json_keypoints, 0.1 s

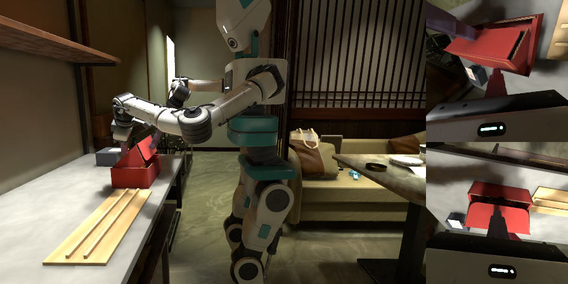R 472 22 149, 50 -5 -87, 9 100 0, 0. L 581 56 135, 22 -58 -79, 9 81 -58, 0. Base. Camera 303 1023 373, -9 -97 -21, -100 9 1
{"right": {"points": [412.3, 27.9, 253.3, 471.0, 12.2, 149.3, 472.8, 32.1, 149.3]}, "left": {"points": [555.2, 125.5, 229.3, 582.0, 64.1, 129.3, 580.3, 47.8, 140.8]}, "base": [0.0, 0.0, 0.000]}

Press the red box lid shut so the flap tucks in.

{"right": {"points": [411.0, 27.8, 238.1, 469.9, 11.2, 134.3, 471.9, 32.7, 134.3]}, "left": {"points": [551.4, 125.7, 221.1, 576.9, 65.4, 120.0, 575.1, 47.9, 132.2]}}
